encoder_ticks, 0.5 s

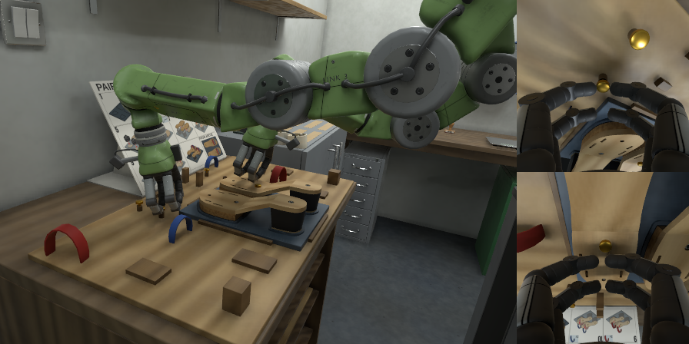R joints -21 -21 59 73 133 124 65, 485 -64 69, 22 1 -98, -3 100 0, 6, tips 18 -12 130, 18 10 130, -18 10 130, -18 -10 130. L joints -6 28 35 28 142 127 -100, 581 117 32, -19 -11 -97, 49 -87 0, 14, tips 19 15 130, 18 -15 130, -18 -15 130, -18 14 131. Torso joints 775. Base. Camera 155 671 365, 36 -87 -33, -91 -41 7
1812,1814,2722,2881,3559,3456,2785,6,18,-12,130,18,10,130,-18,10,130,-18,-10,130,1984,2365,2447,2370,3667,3495,914,14,19,15,130,18,-15,130,-18,-15,130,-18,14,131,775,0,0,2048

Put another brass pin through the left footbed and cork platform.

1964,2111,2650,2574,3721,3370,2279,26,18,-20,131,18,21,130,-18,21,131,-18,-21,130,1985,2368,2435,2380,3668,3494,915,13,19,15,130,18,-14,131,-18,-6,130,-18,5,131,777,0,0,2048
